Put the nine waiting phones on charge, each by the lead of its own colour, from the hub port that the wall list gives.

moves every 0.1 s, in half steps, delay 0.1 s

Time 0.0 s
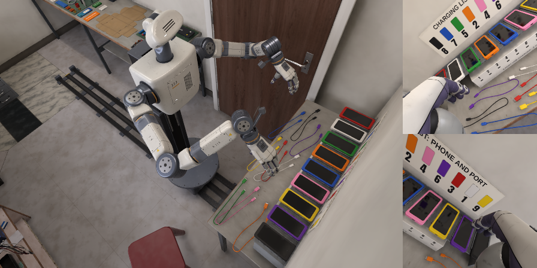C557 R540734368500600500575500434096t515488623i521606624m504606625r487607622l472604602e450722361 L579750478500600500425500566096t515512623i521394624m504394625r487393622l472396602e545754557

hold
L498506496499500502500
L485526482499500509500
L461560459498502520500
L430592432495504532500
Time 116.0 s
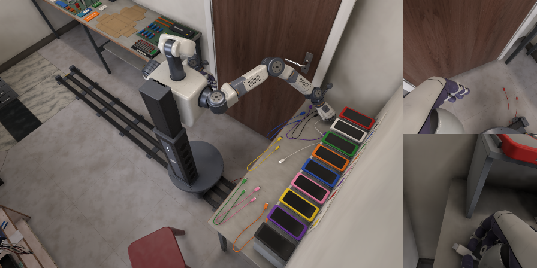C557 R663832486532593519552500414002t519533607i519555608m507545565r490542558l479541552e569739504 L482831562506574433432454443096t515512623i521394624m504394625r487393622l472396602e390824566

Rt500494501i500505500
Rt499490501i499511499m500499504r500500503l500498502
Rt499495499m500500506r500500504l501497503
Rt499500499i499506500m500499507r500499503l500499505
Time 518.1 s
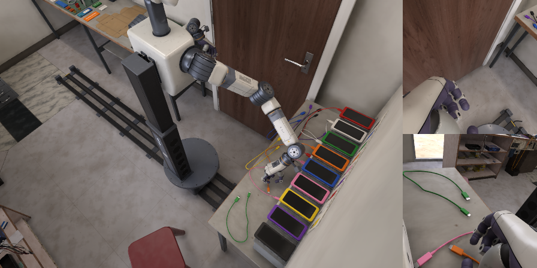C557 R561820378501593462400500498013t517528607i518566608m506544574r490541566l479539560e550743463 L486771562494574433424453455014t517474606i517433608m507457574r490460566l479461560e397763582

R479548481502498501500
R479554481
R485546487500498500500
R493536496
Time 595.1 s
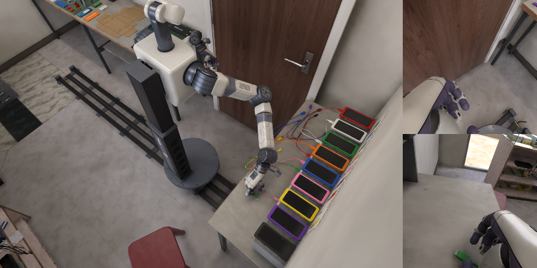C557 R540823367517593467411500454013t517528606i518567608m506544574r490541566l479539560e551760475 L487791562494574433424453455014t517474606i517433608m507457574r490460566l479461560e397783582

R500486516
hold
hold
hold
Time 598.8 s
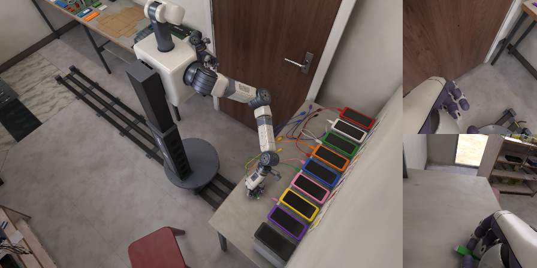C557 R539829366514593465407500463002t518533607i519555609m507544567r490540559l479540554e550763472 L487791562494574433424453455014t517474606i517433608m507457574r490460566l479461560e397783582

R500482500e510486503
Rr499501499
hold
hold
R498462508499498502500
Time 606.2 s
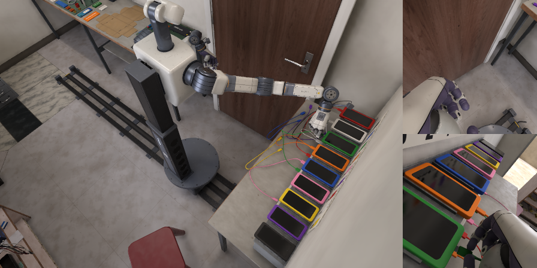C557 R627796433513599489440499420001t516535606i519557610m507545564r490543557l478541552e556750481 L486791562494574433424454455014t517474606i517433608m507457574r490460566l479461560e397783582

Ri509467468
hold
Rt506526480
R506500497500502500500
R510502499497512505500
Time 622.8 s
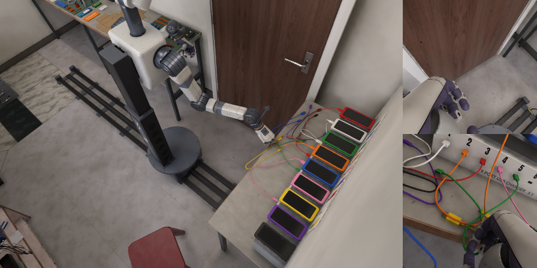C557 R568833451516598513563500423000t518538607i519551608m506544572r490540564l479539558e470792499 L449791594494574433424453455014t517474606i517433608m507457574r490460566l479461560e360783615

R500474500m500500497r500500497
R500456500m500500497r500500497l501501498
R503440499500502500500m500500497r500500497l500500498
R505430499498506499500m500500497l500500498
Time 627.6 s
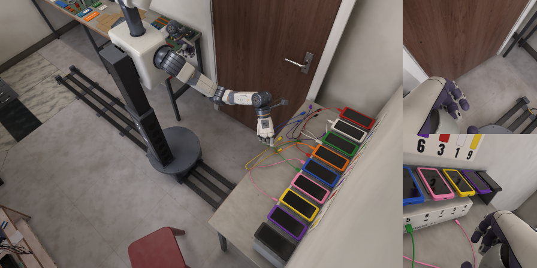C557 R559780418521597491497492400019t517523606i517570608m507544575r490540566l479539559e497778495 L449791594494574433424453455014t517474606i517433608m507457574r490460566l479461560e360783615

R492538542504464500500
R492540542504464500500
R491540543504464500500
R490538542503464502500
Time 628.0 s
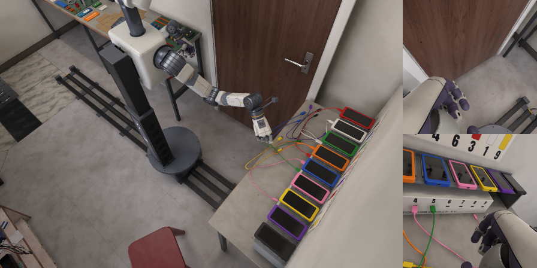C557 R558788427522598499523494403019t517523606i517570608m507544575r490540566l479539559e488784500 L449791594494574433424453455014t517474606i517433608m507457574r490460566l479461560e360783615

R491540543503464502500
R492542542503462502500
R492542542504464500500
R491544543503464502500
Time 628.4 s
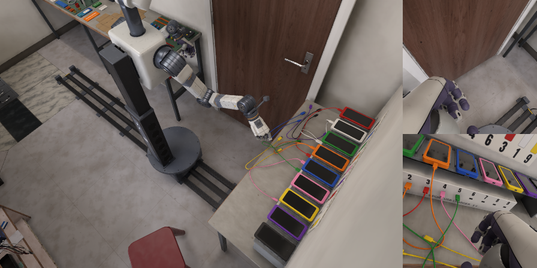C557 R556796436519598507547497412019t517523606i517570608m507544575r490540566l479539559e478788501 L449791594494574433424453455014t517474606i517433608m507457574r490460566l479461560e360783615

R492558542503466502500
R493572535503470502500
R495576520502482501500
R498566508500492500500
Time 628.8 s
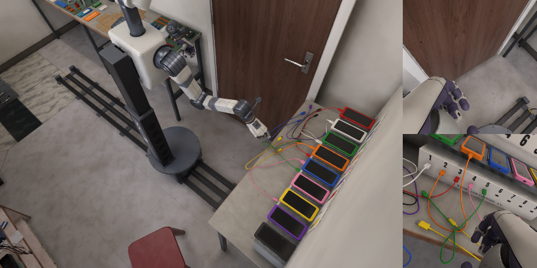C557 R554808445515598514567500426019t517523606i517570608m507544575r490540566l479539559e468792501 L449791594494574433424453455014t517474606i517433608m507457574r490460566l479461560e360783615

R499542502
hold
hold
hold
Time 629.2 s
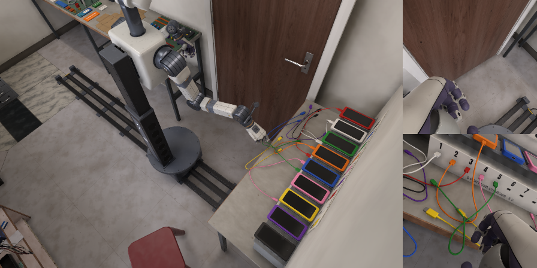C557 R553817446515598514570500428019t517523606i517570608m507544575r490540566l479539559e464793502 L449791594494574433424453455014t517474606i517433608m507457574r490460566l479461560e360783615

R514532503494492506500
R527566506489484512500
R523584504489486512500
R512578500492494507500
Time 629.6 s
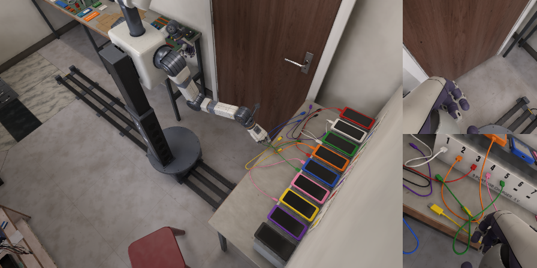C557 R556824447510599511574500432019t517523606i517570608m507544575r490540566l479539559e464793500 L449791594494574433424453455014t517474606i517433608m507457574r490460566l479461560e359783615

R504564500
R502546501
R498526499
hold
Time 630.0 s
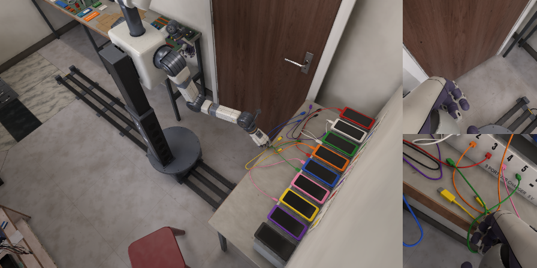C557 R557836447508599507576499435017t517523606i517568607m507544575r490540566l479539559e463793499 L449791594494574433424454455014t517474606i517433608m507457574r490460566l479461560e359783615

hold
Ri499504501
R502510497501500505500i499506502
R501512498496500511500
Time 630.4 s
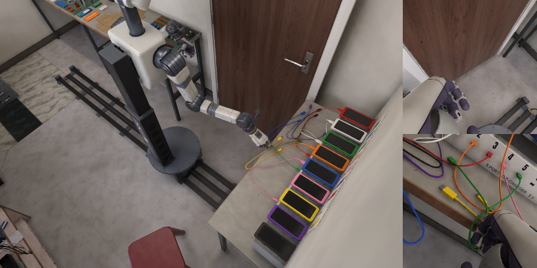C557 R557837447509599506576498435017t517523606i517567607m507544575r490540566l479539559e462793499 L449791594494574433424454455014t517474606i517433608m507457574r490460566l479461560e359783615

R500512500487500518500i499507502
R499512502483500522500
R498512503482500524500i499506502
R498510503482500524500
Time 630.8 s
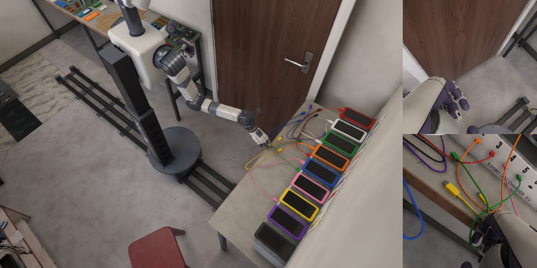C557 R556837447501600497576498435018t517523606i517570607m507544575r490540566l479539559e464793501 L449791594494574433424454455014t517474606i517433608m507457574r490460566l479461560e359783615

R498510503483500522500
R500506500488500516500
hold
Ri500501500
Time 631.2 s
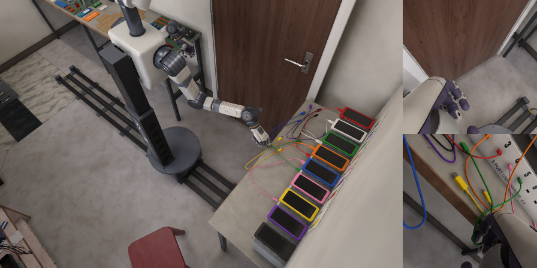C557 R555838448488598484576499435020t517523606i516572609m507544575r490540566l479539559e466792503 L449791594494574433424453455014t517474606i517433608m507457574r490460566l479461560e360783615

hold
Rt501505501i501495500
Ri501495499
Rt500504500i501494499
Ri501494500
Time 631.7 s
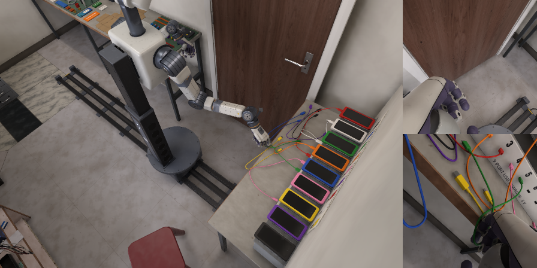C557 R555839447487598484576500435014t518527607i517568608m507544575r490540566l479539559e466792502 L449791594494574433424453455014t517474606i517433608m507457574r490460566l479461560e360783615

R500500500
Rt500501500i500495500
Rt500502500i500494500
Rt500503500
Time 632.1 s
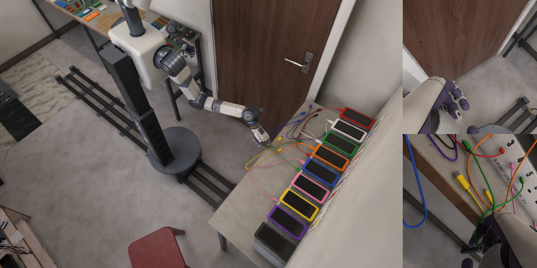C557 R555839447486598484576500435010t517528606i518563608m507544575r490540566l479539559e467792502 L449791594494574433424453455014t517474606i517433608m507457574r490460566l479461560e360783615

Rt500504500i501495500
Rt500504500i501494500
Rt500504500i501494500
Rt500503500i500494499
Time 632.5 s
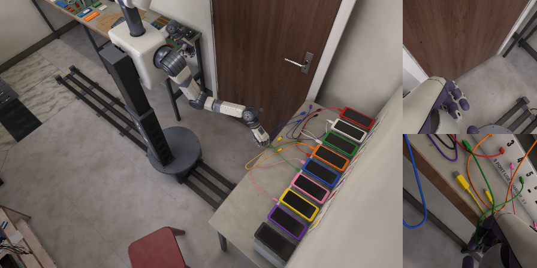C557 R555839447486598484576500435002t517533607i519556608m507544575r490540566l479539559e467792502 L449791594494574433424453455014t517474606i517433608m507457574r490460566l479461560e360783615

Rt500503500i500495499
Rt500503500i501495498
R500498500t500504500
R501486498502500497500t500505500
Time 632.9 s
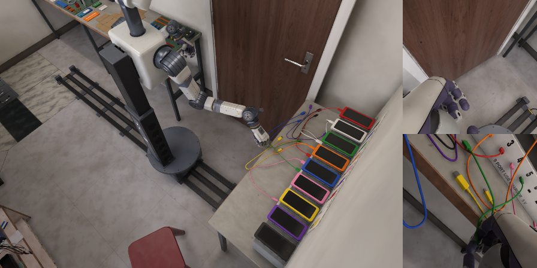C557 R555839447486598484576500435000t517536607i519550608m507544575r490540566l479539559e467792502 L449791594494574433424453455014t517474606i517433608m507457574r490460566l479461560e360783615

R505468496507500492500t500505499
R506446494513500489500t500506499
R508430491518500485500t500506499
R508430491518500485500
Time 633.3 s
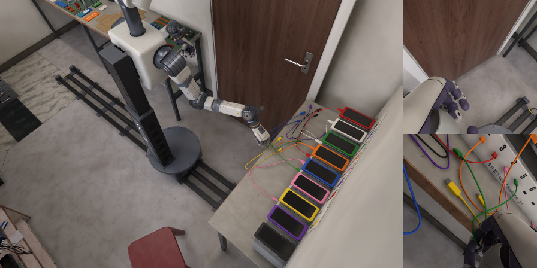C557 R556832447491599489576500435000t517539607i520550608m507544575r490540566l479539559e467792502 L449791594494574433424453455014t517474606i517433608m507457574r490460566l479461560e360783615

R507440492516500488500t501506499
R504464498509500492500t501507498
R503486499t501503497i500498498m500500499
Rt502506496i501495497m500500497r500500498l500500498
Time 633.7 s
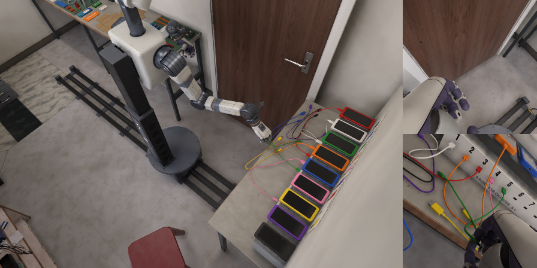C557 R558820446500600500576500435000t517541608i519552609m507544575r490540566l479539559e469791501 L449791594494574433424453455014t517474606i517433608m507457574r490460566l479461560e360783615

Ri501494496r500500497l501500497
Rm500500497r500500497
Rm500500497r500500497l501501497
Rm500500497r500500497
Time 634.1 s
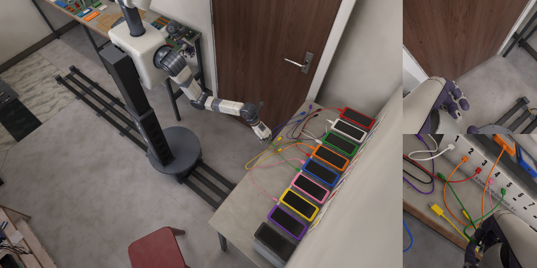C557 R558820446500600500576500435000t517541607i519551608m507544572r490540563l479539557e469791501 L449791594494574433424453455014t517474606i517433608m507457574r490460566l479461560e360783615

Rm500500497r500500497l500500498
Rm500500497r500501497l500500498
Rm500500497
Rm500500497l500501498
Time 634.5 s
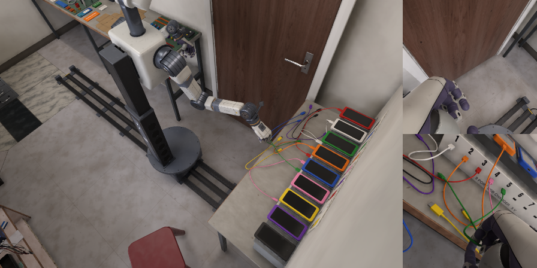C557 R558820446500600500576500435000t517541607i519551608m507544568r490540560l479540554e469791501 L449791594494574433424453455014t517474606i517433608m507457574r490460566l479461560e360783615

Rr499501499
Rl500501499
Rr500501499
Rr500501499
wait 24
R507474500499508497500
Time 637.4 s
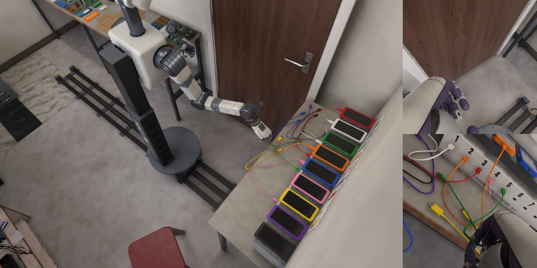C557 R558820446500600500576500435000t517541607i519551608m507544565r490542557l478541552e469791501 L449791594494574433424453455014t517474606i517433608m507457574r490460566l479461560e360783615

R515446497500516493500
R522426499501522491500
R523426500501522491500
R523424500499522490500
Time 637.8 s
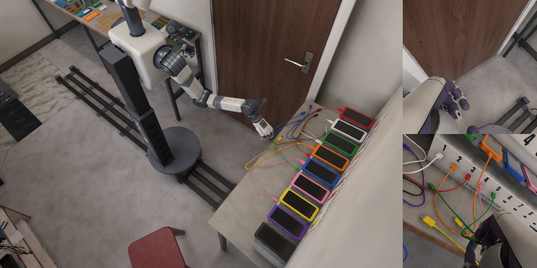C557 R561811446505600500569497428000t517541607i519551608m507544565r490542557l478541552e474789503 L449791594494574433424453455014t517474606i517433608m507457574r490460566l479461560e360783615

R524424498499524490500
R524424498499524490500
R523424500501522491500
R523422500499522490500
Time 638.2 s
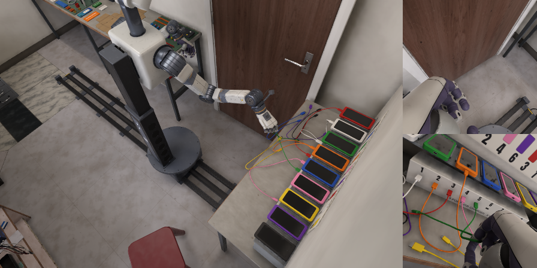C557 R566795445512599498556492417000t517541607i519551608m507544565r490542557l478541552e484785507 L449791594494574433424453455014t517474606i517433608m507457574r490460566l479461560e360783615

R523424500499522490500e547470506
R524422498499524490500e549468503
R524422498499524490500
R518418492499526490500t501505497
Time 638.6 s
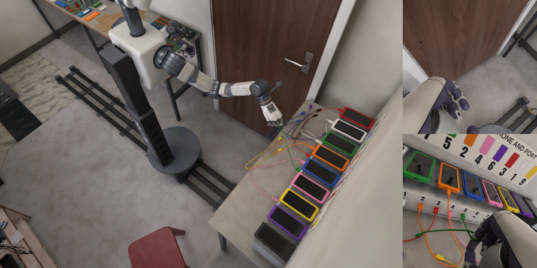C557 R571780444518598495541488409000t517542607i519553609m507544565r490542557l478541552e494778509 L449791594494574433424453455014t517474606i517433608m507457574r490460566l479461560e360783615

R511418485497528489500
R497430473496532491500
R486446460495536493500
R477462448496538495500
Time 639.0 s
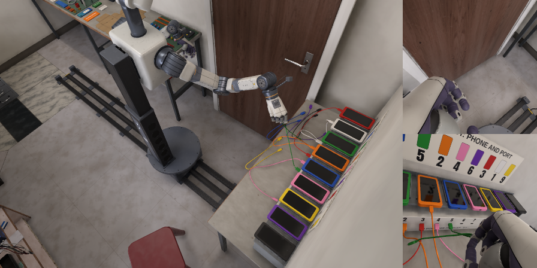C557 R575768439521597492520488403000t518545606i518557611m507544565r490542557l478541552e504771508 L450791593494574433424453455014t517474606i517433608m507457574r490460566l479461560e360783615

R474472441495538497500
R471480435495540497500
R470486432495540497500
R471488430497540498500
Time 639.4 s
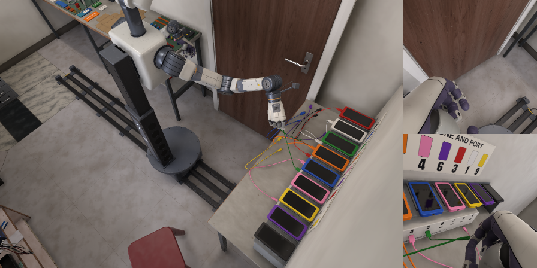C557 R571765426519597486493487401000t518544606i519554610m507544565r490542557l478541552e509766503 L449791594494574433424453455014t517474606i517433608m507457574r490460566l479461560e360783615

R472492429498540499500
R475494428497538501500
R474496429497538501500
R477496440497532501500
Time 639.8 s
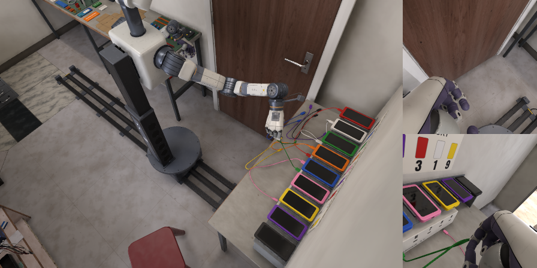C557 R566764411515597481466487407000t518543606i519553610m507544565r490542557l478541552e514761494 L449791594494574433424453455014t517474606i517433608m507457574r490460566l479461560e360783615

R481496452498526499500
R486494471
R491492488498506499500
R493492496
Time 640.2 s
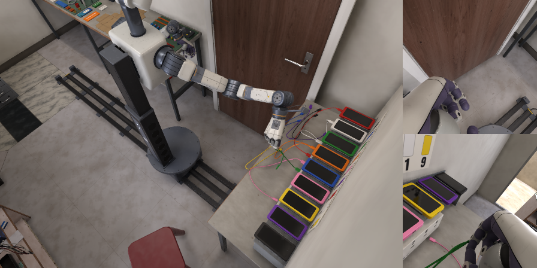C557 R563765401511597479450487414000t518543606i519552609m507544565r490542557l478541552e517757487 L449791594494574433424453455014t517474606i517433608m507457574r490460566l479461560e360783615

R493492496
hold
hold
hold
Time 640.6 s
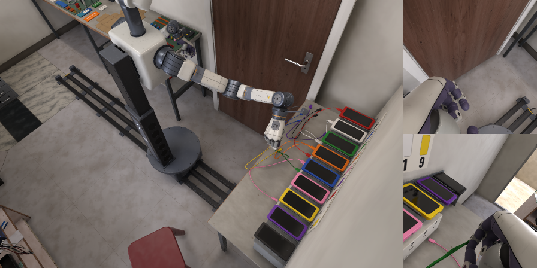C557 R563765401511597479449487415000t518542606i519552609m507544565r490542557l478541552e517757486 L449791594494574433424453455014t517474606i517433608m507457574r490460566l479461560e360783615

hold
hold
hold
hold
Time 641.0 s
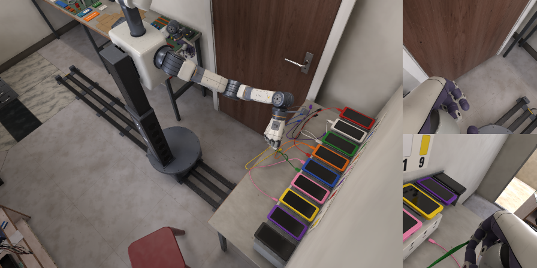C557 R563765400511597479449487415000t518542606i519552609m507544565r490542557l478541552e517757486 L449791594494574433424453455014t517474606i517433608m507457574r490460566l479461560e360783615

hold
hold
hold
hold
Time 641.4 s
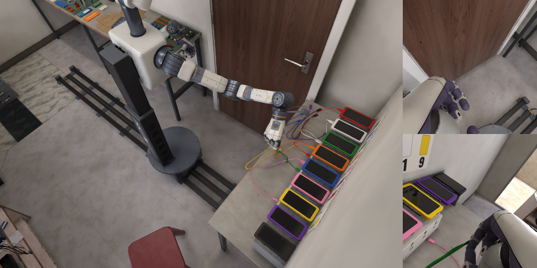C557 R563765400511597479449487415000t518542606i519552609m507544565r490542557l478541552e517757486 L449791594494574433424453455014t517474606i517433608m507457574r490460566l479461560e360783615

hold
hold
hold
hold
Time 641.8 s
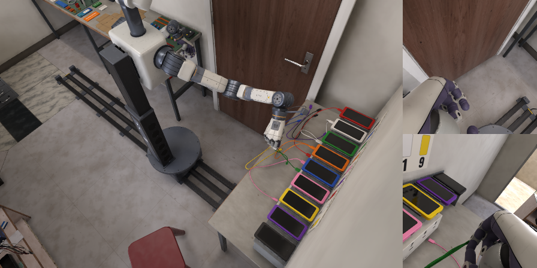C557 R563765400511597479449487415000t518542606i519552609m507544565r490542557l478541552e517757486 L449791594494574433424453455014t517474606i517433608m507457574r490460566l479461560e360783615

hold
hold
hold
hold
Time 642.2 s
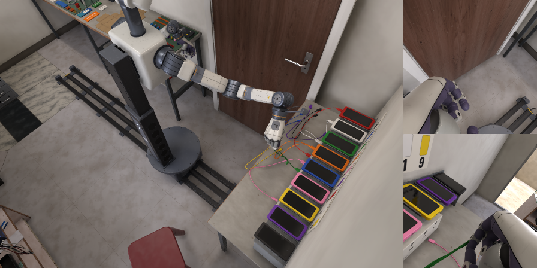C557 R563765400511597479449487415000t518542606i519552609m507544565r490542557l478541552e517757486 L449791594494574433424453455014t517474606i517433608m507457574r490460566l479461560e360783615

hold
hold
hold
hold
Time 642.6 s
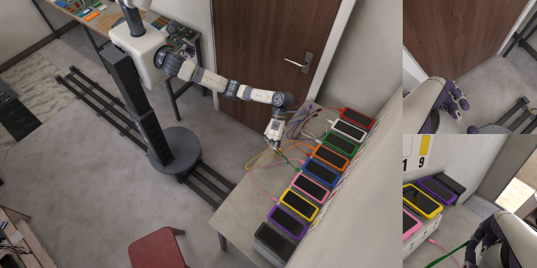C557 R563765400511597479449487415000t518542606i519552609m507544565r490542557l478541552e517757486 L449791594494574433424453455014t517474606i517433608m507457574r490460566l479461560e360783615

hold
hold
hold
hold
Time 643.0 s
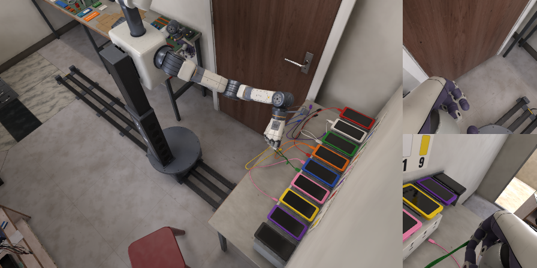C557 R563765400511597479449487415000t518542606i519552609m507544565r490542557l478541552e517757486 L449791594494574433424453455014t517474606i517433608m507457574r490460566l479461560e360783615

hold
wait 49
R477504503500502500500
R461518508502504497500
R446530510505506496500
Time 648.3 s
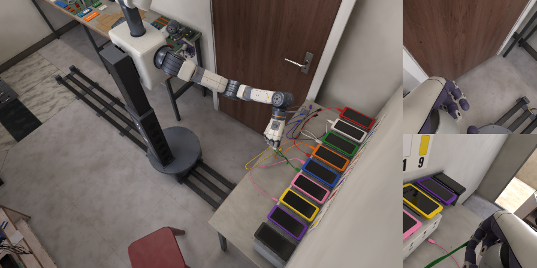C557 R562766401511597479449487415000t518542606i519552609m507544565r490542557l478541552e516758487 L449791594494574433424453455014t517474606i517433608m507457574r490460566l479461560e360783615

R437538513505506496500
R436542512506506497500
R438544508506508497500e468536519
R445548496505508496500
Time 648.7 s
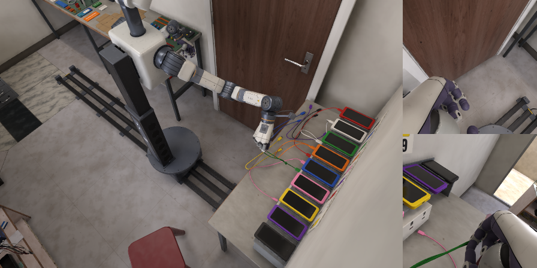C557 R549775403514598483445493417000t518542606i519552609m507544565r490542557l478541552e510767493 L449791594494574433424453455014t517474606i517433608m507457574r490460566l479461560e360783615

R452554484505510496500
R463554467505510496500
R479554456504510498500
R489556447501508498500
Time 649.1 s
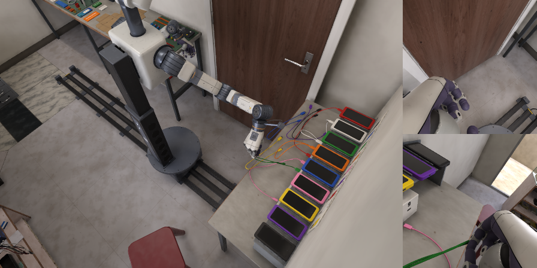C557 R541785400515598485440497420000t518542606i519552609m507544565r490542557l478541552e506770492 L449791594494574433424453455014t517474606i517433608m507457574r490460566l479461560e360783615

R493558448501506498500
R495558449501506498500
R497558450
R497560452500502500500
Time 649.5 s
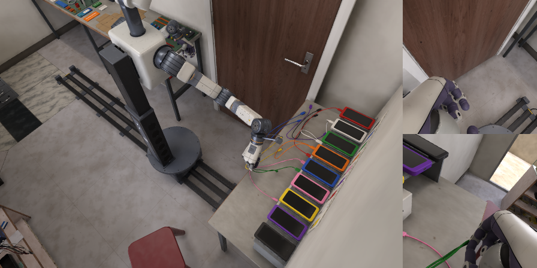C557 R539798388516598485435499424000t518542606i519552609m507544565r490542557l478541552e505771483 L449791594494574433424453455014t517474606i517433608m507457574r490460566l479461560e360783615

R496562454
R496562454
R496562454
R497562457
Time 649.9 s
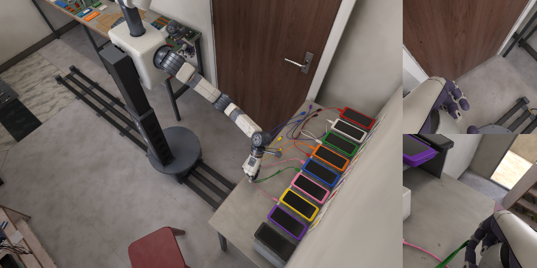C557 R539810379515598486435499424000t518542606i519552609m507544565r490542557l478541552e503772476 L449791594494574433424453455014t517474606i517433608m507457574r490460566l479461560e359783615

R496562459
R498562460
R499558465
R499548474
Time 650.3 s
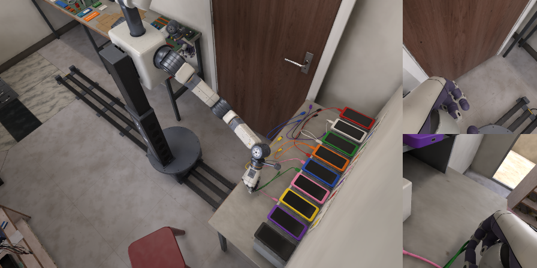C557 R538823370515598486435499424000t518542606i519552609m507544565r490542557l478541552e500771466 L449791594494574433424453455014t517474606i517433608m507457574r490460566l479461560e359783615

R497534482
R499518490
hold
hold
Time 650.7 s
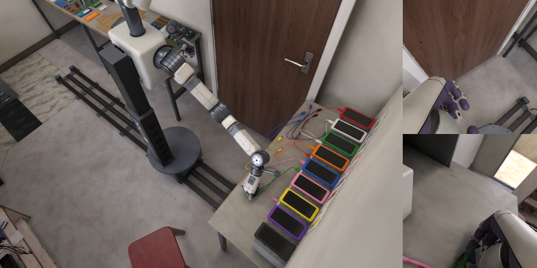C557 R538831366515598486435499424000t517542606i519552609m507544565r490542557l478541552e499769459 L449791594494574433424453455014t517474606i517433608m507457574r490460566l479461560e360783615

hold
hold
hold
hold
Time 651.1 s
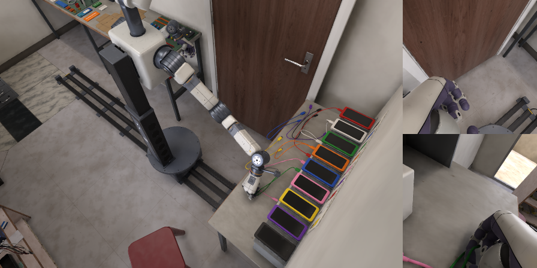C557 R538831366516598485435499424000t517542606i519552609m507544565r490542557l478541552e499769459 L449791594494574433424453455014t517474606i517433608m507457574r490460566l479461560e360783615

Rt501503499i501496497r500500501
Rt500494501i500506499m500500502r500499502l501499502
Rt499482501i498518499m500500504r500498506l501498505
Rt498478501i497522499m499498508r500499504l500499504
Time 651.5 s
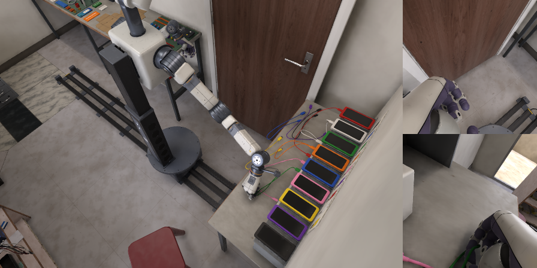C557 R538831366516598485435499424000t518541606i519553609m507544565r490542558l479541553e499769459 L449791594494574433424453455014t517474606i517433608m507457574r490460566l479461560e360783615

Rt499480499i497520499m499499507
Rt500487499i498514499m500500505r500500502l500500502
Rt500496499i498510499m500501502l501499503
R498500499t500501500i499507500r500500502
